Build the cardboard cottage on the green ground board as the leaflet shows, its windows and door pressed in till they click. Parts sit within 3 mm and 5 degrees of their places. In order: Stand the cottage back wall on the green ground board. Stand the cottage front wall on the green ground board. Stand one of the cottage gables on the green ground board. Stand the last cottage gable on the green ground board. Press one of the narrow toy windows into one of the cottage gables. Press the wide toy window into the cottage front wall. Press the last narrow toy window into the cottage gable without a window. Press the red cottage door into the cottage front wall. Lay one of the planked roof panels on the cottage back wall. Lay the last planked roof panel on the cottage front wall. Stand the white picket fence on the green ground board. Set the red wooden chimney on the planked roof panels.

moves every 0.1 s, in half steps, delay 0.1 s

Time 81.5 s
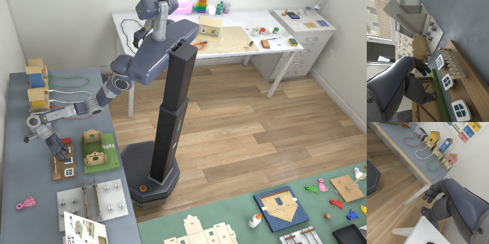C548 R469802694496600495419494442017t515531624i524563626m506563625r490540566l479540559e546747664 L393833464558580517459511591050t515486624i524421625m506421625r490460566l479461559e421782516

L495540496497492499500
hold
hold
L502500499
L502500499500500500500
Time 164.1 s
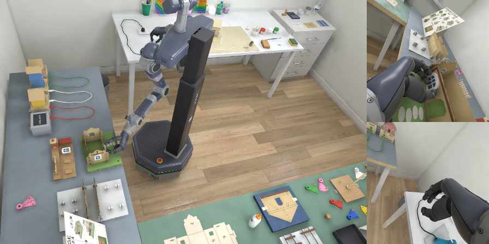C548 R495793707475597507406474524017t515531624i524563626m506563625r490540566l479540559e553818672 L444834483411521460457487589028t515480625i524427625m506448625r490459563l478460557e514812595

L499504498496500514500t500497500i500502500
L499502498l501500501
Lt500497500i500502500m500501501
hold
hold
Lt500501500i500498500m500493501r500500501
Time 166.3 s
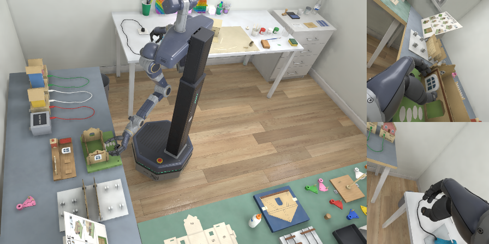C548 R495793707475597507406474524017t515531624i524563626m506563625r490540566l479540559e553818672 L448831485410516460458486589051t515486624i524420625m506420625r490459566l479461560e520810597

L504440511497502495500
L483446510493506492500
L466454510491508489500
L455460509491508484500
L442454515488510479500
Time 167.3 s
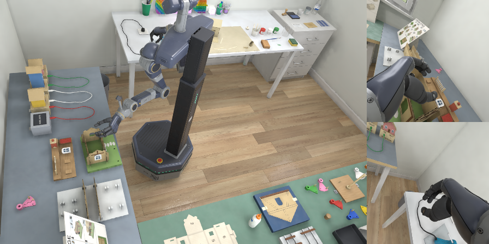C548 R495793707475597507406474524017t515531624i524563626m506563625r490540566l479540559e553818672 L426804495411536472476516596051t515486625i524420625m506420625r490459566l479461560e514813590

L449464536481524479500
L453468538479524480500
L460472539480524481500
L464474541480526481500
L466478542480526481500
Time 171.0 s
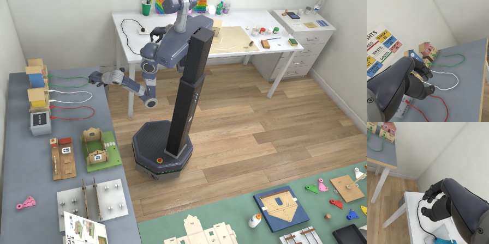C548 R495793707475597507406474524017t515531624i524563626m506563625r490540566l479540559e553818672 L411803582470594517582534454018t515470625i523437625m506437626r491460565l478461560e497819576

B500511513
B499520522
B499528530
B499536538
B498543546
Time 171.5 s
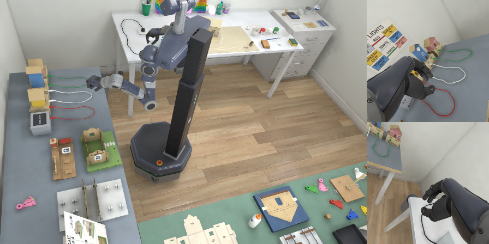C548 R484793695474597504405474517017t515531624i524563626m506563625r490540566l479540559e542818663 L409803564469594514585534460018t515470625i523437625m506437626r491460565l478461560e495819562

B497549554
B496555560
B496560565
B495563570
B495566574
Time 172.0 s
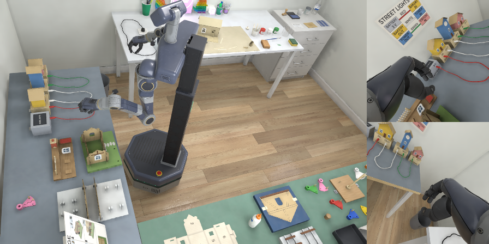C548 R455793654474597499404474495017t515531624i524563626m506563625r490540566l479540559e518818634 L411803510467594507592534480018t515470625i523437625m506437626r491460565l478461560e496819525

B494569576
B494571577
B494571578
B495570577
B495568575
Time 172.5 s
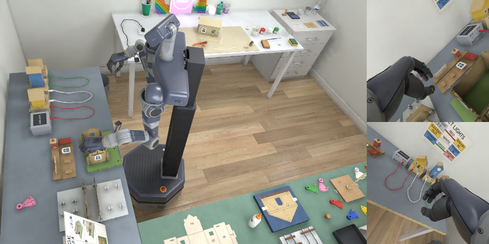C548 R432793593476597492409474468017t515531624i524563626m506563625r490540566l479540559e498818592 L432803443466594498594534507018t515470625i523437625m506437626r491460565l478461560e509819481

B495565572
B495562568
B496557563
B496552557
B497546551
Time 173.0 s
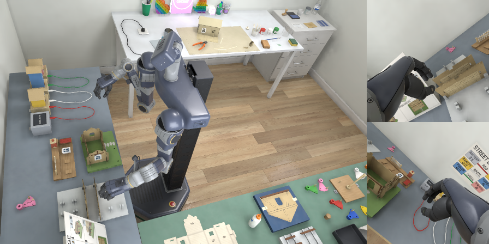C548 R428793535479597486420474445017t515531624i524563626m506563625r490540566l479540559e492818553 L466804390468594489589534531018t515470625i523437625m506437626r491460565l478461560e530819448

B498540544
B499532536
B499525527
B500517518
B500508509
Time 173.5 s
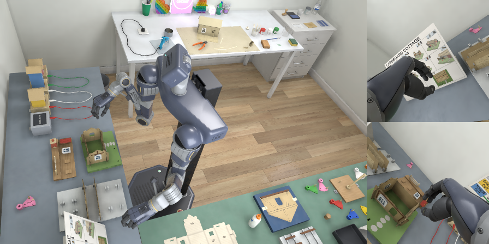C548 R432793504481597483429474435017t515531624i524563626m506563625r490540566l479540559e493818533 L490804366470594485583534543018t515470625i523437625m506437626r491460565l478461560e543819434

hold
hold
hold
hold
hold
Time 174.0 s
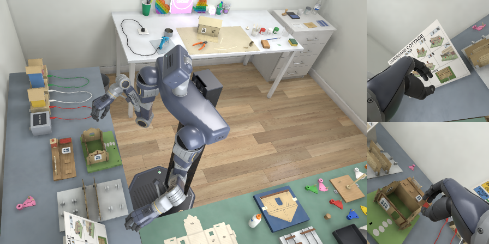C548 R432793503481597482429474434017t515531624i524563626m506563625r490540566l479540559e492818533 L491803365470594484583534544018t515470625i523437625m506437626r491460565l478461560e543819433

hold
hold
R501498502502500499500
R495492498509504495500t500491500i500509500m500509500
R488486495516510488500t500484500i500516500m500516500
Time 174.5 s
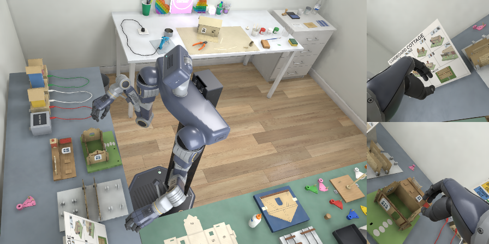C548 R432793503482597484429476434017t515531624i524563626m506563625r490540566l479540559e489817538 L492803365470594484583534544018t515470625i523437625m506437626r491460565l478461560e543819433

R483482494523514484500
R479478491526514485500e354412599
R476478490528516484500e354392576
R476478490527518482500e367382550
R478480489525520483500e387370536
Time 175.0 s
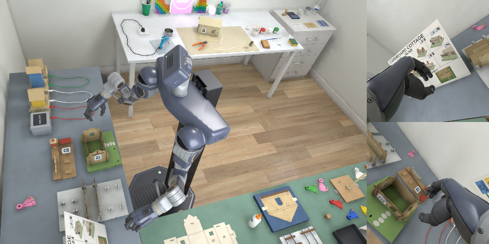C548 R427788502496600509419502442048t514515624i524579626m506578625r490540566l479540559e453792562 L491803365470594484583534544018t515470625i523437625m506437626r491460565l478461560e543818433

R478482489526520485500e405362526
R476482490526522485500e421364510
R476484490526522485500e435376491
R475486489524522486500e449388483
R475490489524522486500e459400477
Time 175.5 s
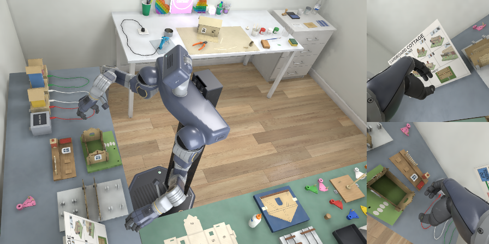C548 R420783500515593532411527462049t514515624i524579626m506579625r490540566l479540559e432757563 L491803365470594484583534544018t515470625i523437625m506437626r491460565l478461560e543819433

R473492490523524487500e467414466
R473494490523526487500e473420460 Le498500497
R473498490521526488500e479422459
R473500490520526491500e483428454
R473504490521528493500e486436451
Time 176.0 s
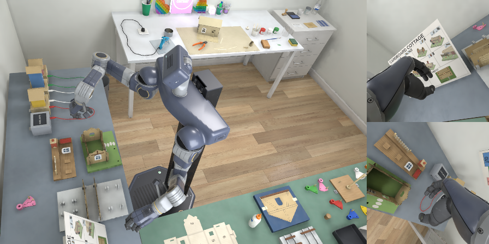C548 R413782497536582545410544492049t514515624i524579626m506579625r490540566l479540559e425735553 L491803365470594484583534544018t515470625i523437625m506437626r491460565l478461560e543818434

R473508490519530494500e488446447
R473510488518532495500e491452443
R473514488515532498500e491468443
R473518490515534503500e492478445
R473524490514534504500e494482448
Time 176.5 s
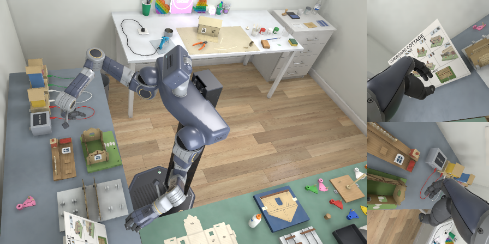C548 R406785494553572545415547526049t514515624i524579626m506579625r490540566l479540559e423724538 L491803365470594484583534544018t515470625i523437625m506437626r491460565l478461560e543819433

R473528490511534507500e495482447
R476530490509534511500e498482448
R478534489507532512500e497492451
R478536489506532515500
R481540490504532519500
